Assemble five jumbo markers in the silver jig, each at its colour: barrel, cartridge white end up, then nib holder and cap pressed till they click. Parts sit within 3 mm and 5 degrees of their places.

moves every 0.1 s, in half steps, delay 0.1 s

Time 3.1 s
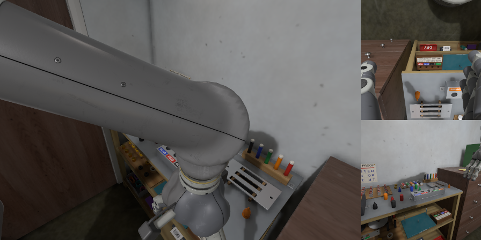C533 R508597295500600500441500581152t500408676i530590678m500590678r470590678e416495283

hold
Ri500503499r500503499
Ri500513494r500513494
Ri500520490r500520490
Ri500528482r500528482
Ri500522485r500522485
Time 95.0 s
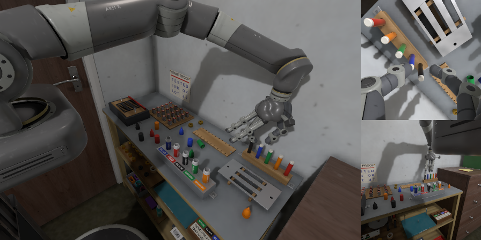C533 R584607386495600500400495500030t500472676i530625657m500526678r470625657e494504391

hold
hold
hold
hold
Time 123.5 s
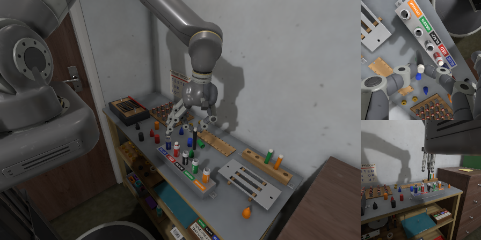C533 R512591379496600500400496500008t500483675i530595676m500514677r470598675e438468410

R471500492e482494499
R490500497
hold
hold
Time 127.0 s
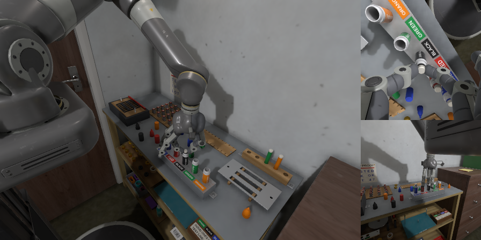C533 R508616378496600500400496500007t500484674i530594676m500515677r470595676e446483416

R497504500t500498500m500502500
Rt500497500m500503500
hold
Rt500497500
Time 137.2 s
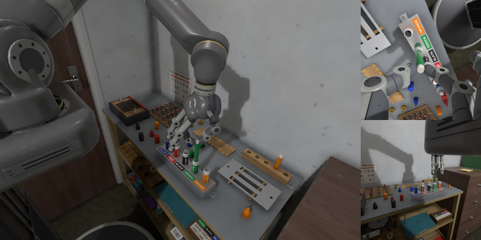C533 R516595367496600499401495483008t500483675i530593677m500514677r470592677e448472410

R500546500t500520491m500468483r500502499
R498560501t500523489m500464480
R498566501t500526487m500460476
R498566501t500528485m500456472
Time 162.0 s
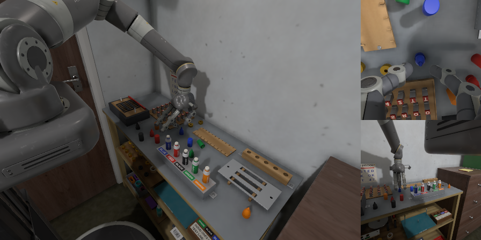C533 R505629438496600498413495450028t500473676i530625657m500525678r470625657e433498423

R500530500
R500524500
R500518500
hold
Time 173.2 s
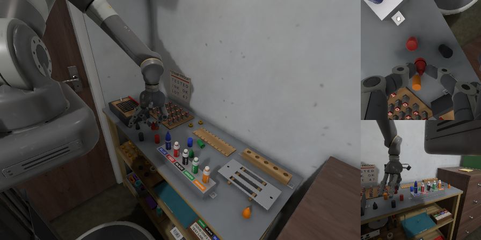C533 R472616425496600500400496500014t500480675i530602673m500517677r470603673e408475414

R543436440r500496502
R545440436r500494503e518464481
R548446434i500497501
R549452433
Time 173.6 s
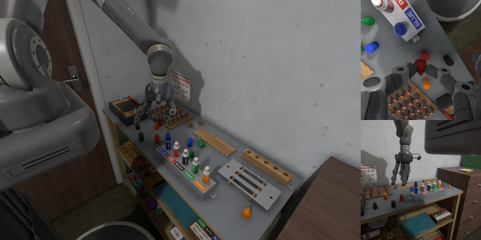C533 R481604413495600500400495500014t500480675i530596676m500517677r470600674e412468410

R551458429r500496501
R555470426
R553486425
R546514438e552518513
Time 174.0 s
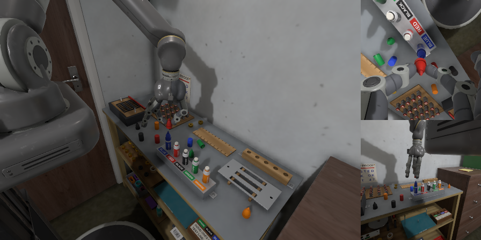C533 R494596395495600500400495500014t500480675i530594676m500517677r470595676e424462407

R534538455
R518542474
R507534490
R500518497
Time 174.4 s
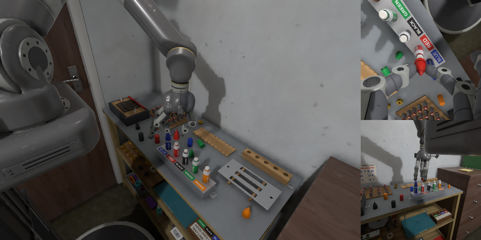C533 R499603388495600500400495500014t500480675i530594676m500517677r470595676e432467410

hold
R500500500
hold
R500502500t500514494i500502499m500479491r500502500
R500508500t500524489i500504498m500465482r500504499
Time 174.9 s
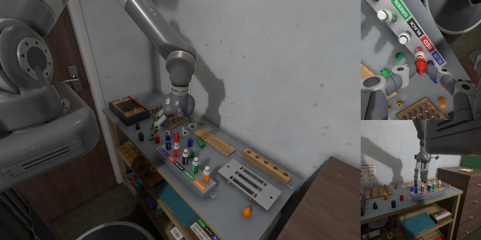C533 R499605388495600500400495500014t500480675i530594676m500517677r470595676e433468411

R502514499t500532483i500503499m500455472r500502499
R502518499i500501500m500455472r500499500
R500520500i500498501m500455472r500498501
R500520500t500529485m500456474r500498501
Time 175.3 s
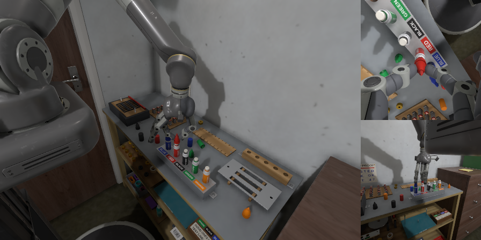C533 R499608388495600500400495500011t500482675i530597675m500516677r470597675e435471412

R500518500t500526488i500499500m500461478r500499500
R499516498t500523490i500502499m500465482r500502499
R499518498t500516493i500504498m500474487r500505498
R502524499t500513494i500506497m500476488r500506497
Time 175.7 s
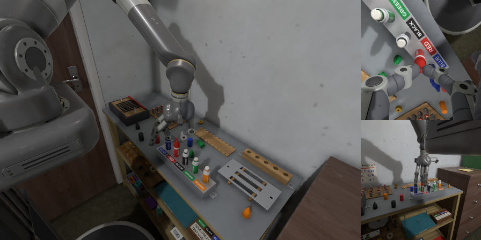C533 R499611388495600500400495500002t500487673i530596675m500512676r470596675e437472413

R500530500t500510496i500506497m500480491r500506497
R500532500t500508497i500507497m500480491r500506497
R497536500
R497538500i500504498r500504498
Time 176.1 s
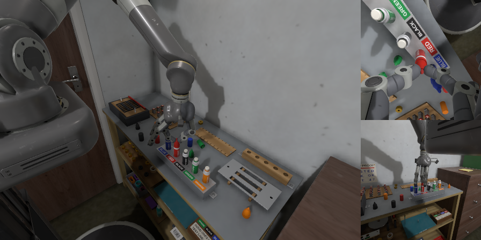C533 R499612388496600501400496500004t500488671i530604672m500515675r470604672e438473413

R497538500
R497540500t500506499i500502499m500479493r500502499
R497540500t500502501i500502498m500484496r500502498
Rt500499503i500503498m500489499r500504497
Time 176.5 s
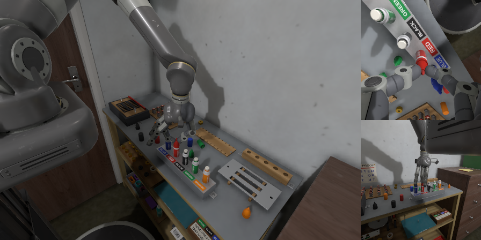C533 R500612388496600501400496501005t500488670i530607670m500517674r470607670e438473413

R496538501t500496504i500505496m500494501r500505496
Ri500507496r500507496
Ri500506496r500506496
R500512500t500504500i500504497m500490498r500504497
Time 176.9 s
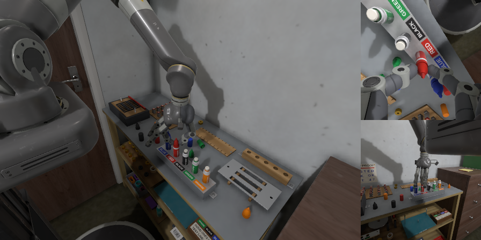C533 R499616388495600500400495500017t500481675i530614666m500521678r470613666e439476414

Rt500503499i500501499m500492498
R500500500t500501500i500500501m500497500r500500501
R500492500t500500499m500501500r500498501e491500502
R500492500t500498500m500503500r500498502e491500502
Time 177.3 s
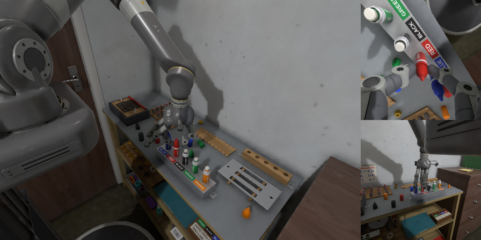C533 R499616388495600500400495500017t500480675i530616664m500521678r470616664e439475414

Rt500497500m500504500
Rt500497500i500501499
Rt500496500i500505496m500501500r500503498
Rt500496501i500508493r500507495
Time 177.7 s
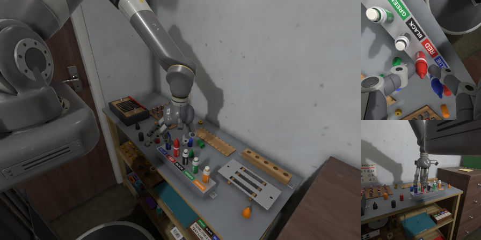C533 R499615388496600500400496500024t500477675i530613667m500525678r470614666e438475414

Ri500509492r500508493
Rt500497501i500509492m500501500r500506494
R500498500i500508494r500505496
R500482500i500507494r500505496
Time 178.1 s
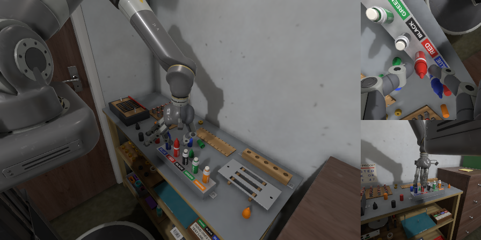C533 R499615388496600500400496500027t500474676i530617664m500525678r470619662e438475414

R497462502500498500500
R483446518500494500500i500503497r500504496
R466442535500490500500
R449460556500486500500
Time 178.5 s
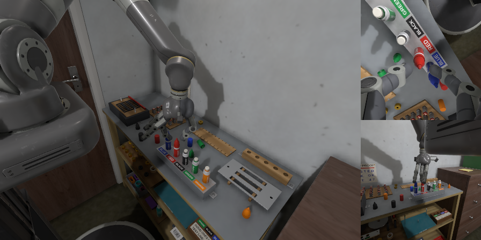C533 R497605391496600500400496497029t500473676i530624658m500525678r470623658e429466410

R437484570500484500500e423486491
R435502577500482500500
R434512575500482500500
R435520574500482500500
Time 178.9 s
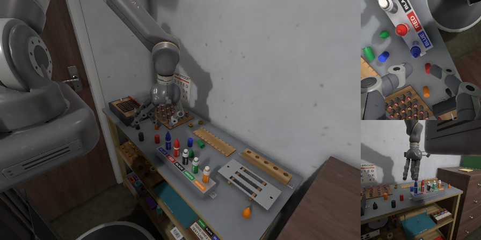C533 R483602406496600499401496484029t500473676i530624657m500525678r470624657e413465408

R437526573500482500500
R435530574501482502500e454524505
R436532571501482502500
R437534570500482500500
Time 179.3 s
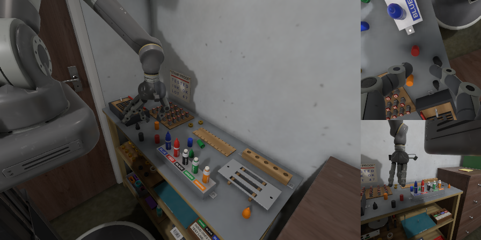C533 R468608423496600498404496471029t500473676i530624657m500525678r470625657e402470409

R439538569500482500500
R439542569501482502500
R441544567501484502500
R447542560503486500500e471540512
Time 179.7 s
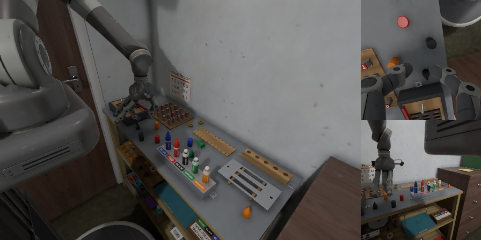C533 R456616436496600497409495459029t500473676i530624657m500525678r470625657e397475410

R456540551503488500500
R466534535500492500500
R481526522500496500500
R492514509
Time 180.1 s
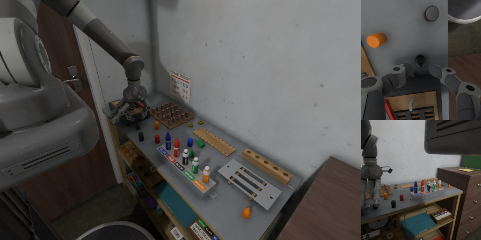C533 R445625448497600497413495451029t500473676i530624657m500525678r470625657e391485413

R498504501
hold
hold
R500512500
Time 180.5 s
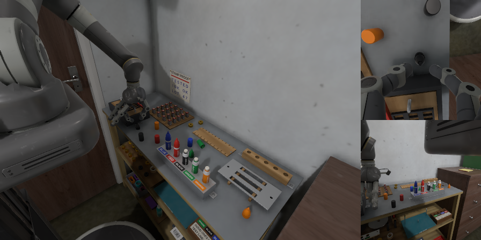C533 R445627449496600497413495451029t500473676i530624657m500525678r470625657e391485413

R500526500
R503532500
R502530499
R499524498
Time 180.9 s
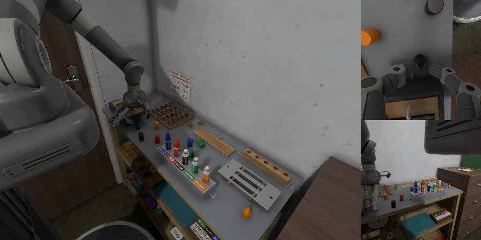C533 R445632449496600497413495451029t500473676i530624657m500525678r470625657e392490416

R500516500
R501508502
R500502500
hold
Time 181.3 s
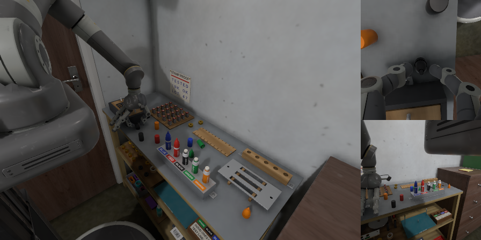C533 R445635449496600497413495451029t500473676i530624657m500525678r470625657e393491416

hold
Rt500505500m500495500
hold
Rt500505500m500495500
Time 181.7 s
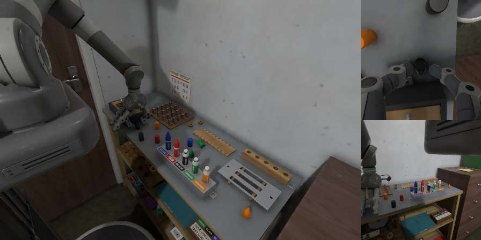C533 R445635449496600497413496451023t500476676i530624657m500522678r470625657e393491416

Rt500505500m500495500
Rt500505500m500495500
Rt500505500m500494500
Rt500503499i500499501m500495498r500499501
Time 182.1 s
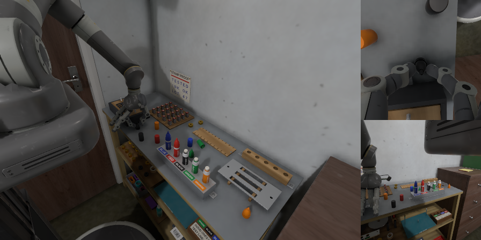C533 R445635449496600497413496451016t500480676i530624657m500519679r470625657e393491416

Rt500506497i500494505m500489495r500495505
Rt500511495i500493506m500482492r500493506
Ri500492506r500493506
R502496499t500512495i500492506m500483493r500492506
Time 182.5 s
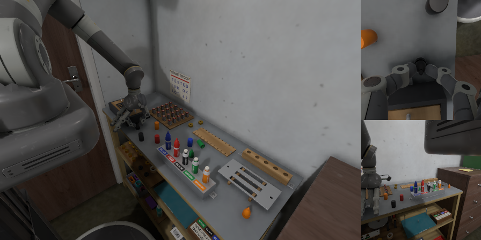C533 R445635449496600497413496451014t500480676i530619661m500518678r470620661e393491416

R503484498i500492506r500492506
R505470494i500492505r500492506
R519456478t500511496i500492505m500482493r500492505
R536448461i500492505r500492505
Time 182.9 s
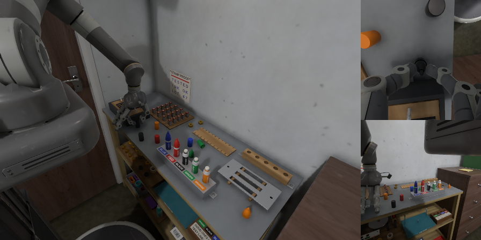C533 R447629447496600498413496451014t500481675i530608669m500518678r470610669e393486414

R549446446i500492505r500493504e516454485
R556444438i500492505r500493504e522456486
R556446435i500492504r500494503e528456487
R559450433e530458487
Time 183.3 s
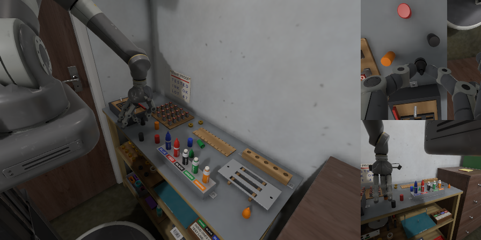C533 R459617434496600498413496451014t500481675i530599674m500518678r470601674e398475411

R561454431i500496502r500496502e532464489
R561454431i500497501r500496502e534466489
R561456429e537470490
R561460429e538474491
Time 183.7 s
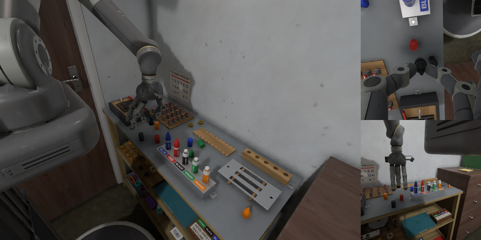C533 R472606418496600498413496451014t500481675i530595676m500518678r470597676e406467408

R561460429e541476492
R561462429e542480493
R564466429e545484494
R566468428e551488494
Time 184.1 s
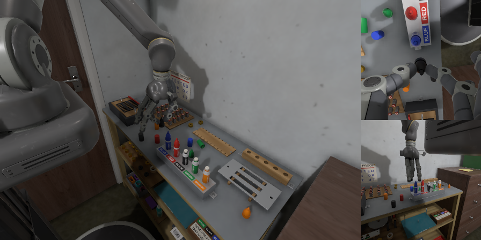C533 R486598402496600498413496451014t500481675i530594676m500518678r470596676e416462407

R566470428e554490495
R565476426e558494497
R565488423e567504499
R563502427e572514503
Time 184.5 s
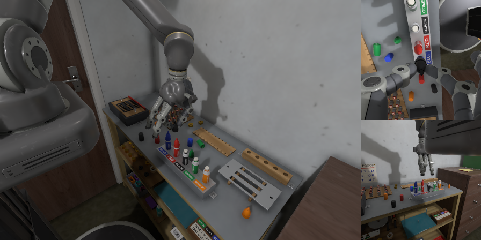C533 R501593385496600498413495450014t500481675i530594676m500518678r470596676e430461406

R547532450e568528511
R527556472e556538518
R509554488e536536518
R500538497e518524511
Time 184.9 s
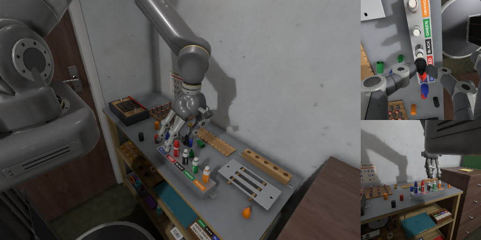C533 R508601378496600498413495451014t500481675i530594676m500518678r470596676e442466408

R500518500e506512505
R500506500e501506502
hold
hold
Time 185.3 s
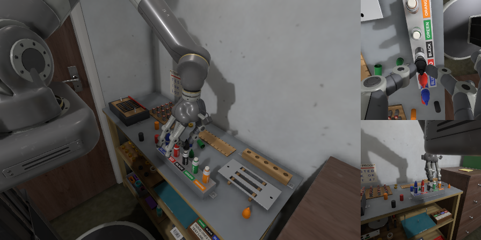C533 R508605378496600497413495451014t500481675i530594676m500518678r470596676e444469409

R498506501t500514494i500502499m500478490r500500499
R498514501t500524489i500505498m500463481r500503498
R500518500t500531483i500503499m500454471r500502499
R500520500t500531484i500501500r500501500
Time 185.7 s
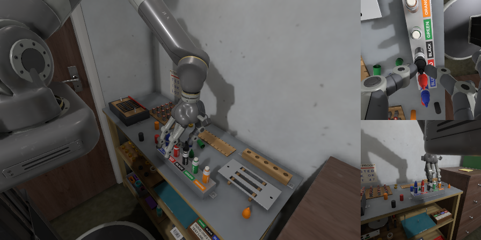C533 R508607378496600497413495451000t500488673i530598675m500505673r470598675e445471410

R500522500t500525487i500498501m500468480r500498501
R501526502t500519490m500468479
R500526500t500517492i500498501m500470482r500497501
R502532499t500492505i500528482m500505504r500528482
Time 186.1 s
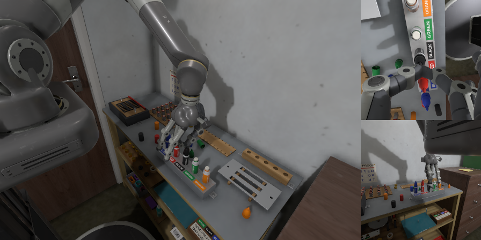C533 R508609378497600498413496451000t500492671i530596676m500505672r470596676e446472410

R502536499t500504499i500523486m500488496r500524486
R502540496t500513494i500512492m500479491r500513492
R504540495501500502500i500500499m500481494
R504544495i500498501m500481494r500495503
